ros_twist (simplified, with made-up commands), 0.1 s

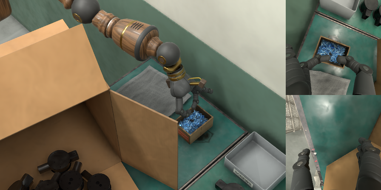R 661 -452 819, 0 0 -100, 0 100 0, 126, tips 0 -75 145, 23 74 147, 0 74 147, -23 74 147. L 822 400 845, 47 2 -89, 26 -96 12, 14, tips 0 17 129, 23 -102 129, 0 -15 131, -23 -102 129. Camera 1477 -308 2166, -49 38 -79, 66 75 -6

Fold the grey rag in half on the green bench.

right_twist: {linear: {x: 0.000, y: 0.000, z: 0.000}, angular: {x: 0.00, y: 0.00, z: 0.00}}
right_gripper: {position: 0.126}
right_thumb: {thumb_x: 0.000, thumb_y: 0.000, thumb_z: 0.000}
right_index: {index_x: 0.000, index_y: 0.000, index_z: 0.000}
right_middle: {middle_x: 0.000, middle_y: 0.000, middle_z: 0.000}
right_ring: {ring_x: 0.000, ring_y: 0.000, ring_z: 0.000}
left_twist: {linear: {x: 0.000, y: 0.000, z: 0.000}, angular: {x: 0.00, y: 0.00, z: 0.00}}
left_gripper: {position: 0.030}
left_thumb: {thumb_x: 0.000, thumb_y: 0.100, thumb_z: 0.090}
left_index: {index_x: 0.000, index_y: 0.000, index_z: 0.000}
left_middle: {middle_x: 0.000, middle_y: -0.110, middle_z: 0.080}
left_ring: {ring_x: 0.000, ring_y: 0.000, ring_z: 0.000}
